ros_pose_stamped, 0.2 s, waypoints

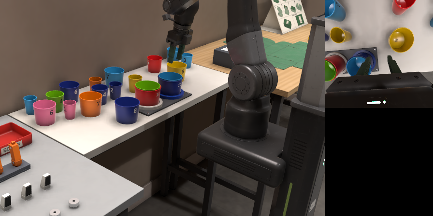R 476 -146 928, 15 1 -99, 1 -100 0, 48. Base. Camera -489 1200 1478, 54 -72 -42, -78 -62 6
pose: {position: {x: 0.4757, y: -0.1457, z: 0.9275}, orientation: {x: -0.997, y: -0.003, z: -0.076, w: 0.002}}
gripper: {position: 0.0480}
base: {forward: 0.0000, left: 0.0000, turn_left: 0.000}

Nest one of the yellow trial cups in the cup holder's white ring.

pose: {position: {x: 0.5161, y: -0.2195, z: 0.9073}, orientation: {x: -0.997, y: -0.002, z: -0.076, w: 0.000}}
base: {forward: 0.0005, left: -0.0001, turn_left: -0.001}
